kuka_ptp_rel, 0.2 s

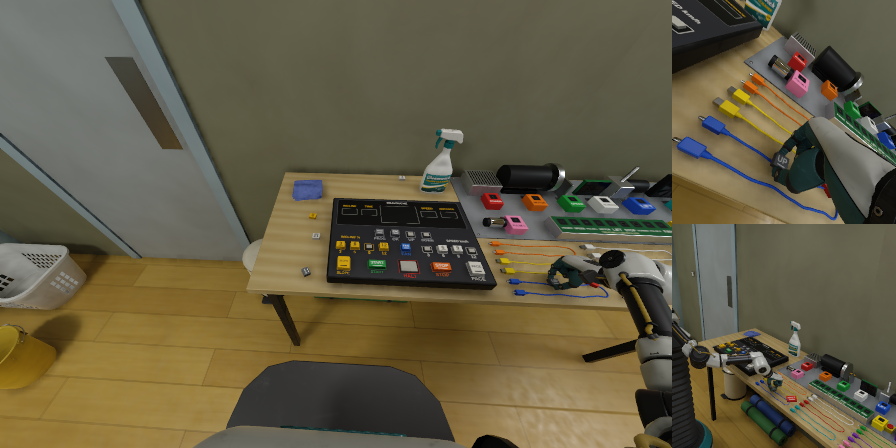R joints 14 55 63 68 -53 -25, 439 -640 20, 0 0 -100, 100 -4 0, 7, tips 15 31 124, 16 63 126, 7 44 67, -9 40 59, -21 40 54. Torso joints 399. Base. Camera 75 -3 649, 66 4 -75, 5 -100 -1

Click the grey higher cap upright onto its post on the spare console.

PTP_REL {A1 -3.07, A2 4.03, A3 5.98, A4 1.56, A5 -0.90, A6 5.33}
GRIP(0.0)
SET_middle({middle_x 0.0, middle_y 0.0, middle_z -1.4})
SET_ring({ring_x -0.9, ring_y 1.0, ring_z -1.4})
